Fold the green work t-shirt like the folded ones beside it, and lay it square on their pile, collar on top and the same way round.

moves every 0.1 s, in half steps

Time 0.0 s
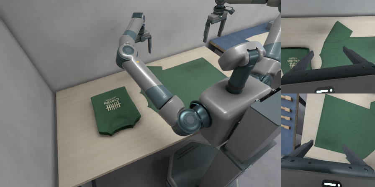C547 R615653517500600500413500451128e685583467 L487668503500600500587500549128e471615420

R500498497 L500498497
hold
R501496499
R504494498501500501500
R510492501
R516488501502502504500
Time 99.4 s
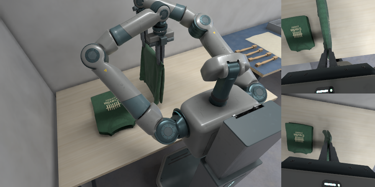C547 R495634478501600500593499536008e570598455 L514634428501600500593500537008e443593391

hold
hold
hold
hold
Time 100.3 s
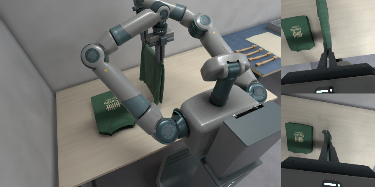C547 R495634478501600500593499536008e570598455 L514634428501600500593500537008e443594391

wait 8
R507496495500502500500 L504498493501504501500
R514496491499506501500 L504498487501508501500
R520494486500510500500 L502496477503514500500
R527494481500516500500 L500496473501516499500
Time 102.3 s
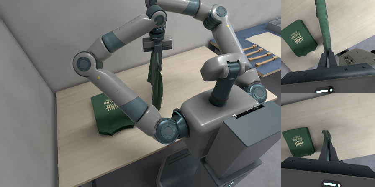C547 R510632464502600501600498499008e589591459 L510632410503600501600497499008e436597385

R560492430497546497500e555468493 L472492435499546499500e467508449
R557490425498546496500e550466486 L468492434499546499500e466510448
R551490419498546496500e543466482 L465492437499546499500
R545492417498546496500e538464478 L460494440499546499500
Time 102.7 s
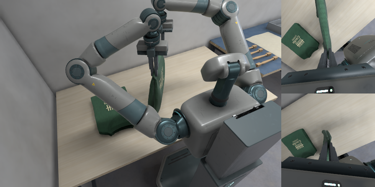C547 R519631452503600500597497474008e598585457 L504631400504600500596496473007e430599377

R538494416497546497500e532464473 L456494444499546499500e464528460
R533494415497548497500e528464469 L453494447499546499500e464524447
R528494412497548497500e521464465 L449494449499546499500e465520437
R523492411497546497500e516462461 L446494452499546499500e467520435
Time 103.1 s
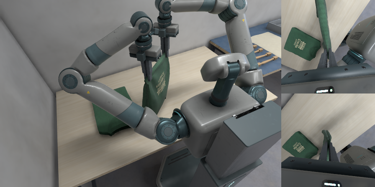C547 R523630438504600498586495450008e603578452 L496630392505600498586495449007e424602369

R516494410497546497500 L442496456499546499500e467524435
R509496409497546497500 L440496462496546499500e469524435
R503496409497546497500 L437496468497546500500e476512419
R498496409499546499500e488476462 L436496472497548500500e483500399
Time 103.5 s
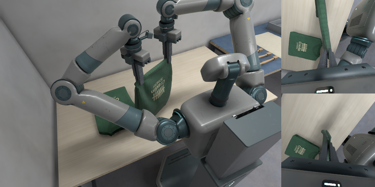C547 R524630426505600496573493432007e604572444 L487630387505600496573493432007e419606357

R492496410499546499500e476490479 L435496474499548499500e491490384
R486498410499546499500e467502492 L434496478499546499500e501486382
R481498416496546499500e463504491 L434498484499544499500e505484392
R479500422496544499500e460508494 L437498489500542500500e512482406
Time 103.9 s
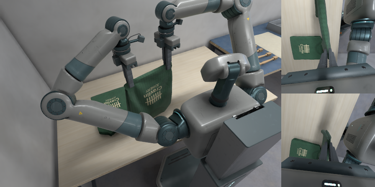C547 R522630411504600494553493416007e600570440 L476630383505600493553492415007e418604339

R479500428496540499500e457510497 L444498490500540500500e514484421
R479498433497536500500e457510497 L449498492500536500500e516484434
R480498442497532500500e461506489 L454498494499532501500e514486448
R479498449497528500500e464504489 L460498497499530501500e513488458
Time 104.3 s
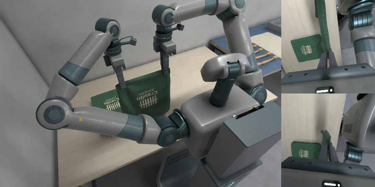C547 R517630400503600491532491406007e594571439 L466630382504600491532490406007e421601327

R481500456499524499500e467506489 L466498499499526501500e511488470
R484498461500520500500e468506493 L473498500499522501500e510490477
R487500470500516500500e473508497 L479498500500516500500e508494483
R490498475499514501500e477510501 L484498499501514501500e505496486
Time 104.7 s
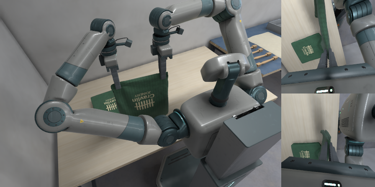C547 R514630394503600491523490403007e589572437 L461630382503599490522490403007e422599322

L492498500
hold
hold
hold
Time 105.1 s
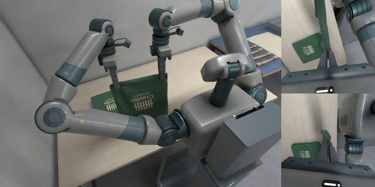C547 R513630392502599490519490402007e588573438 L460630383502600491518490402007e423599321

hold
L503498497
hold
B500501502
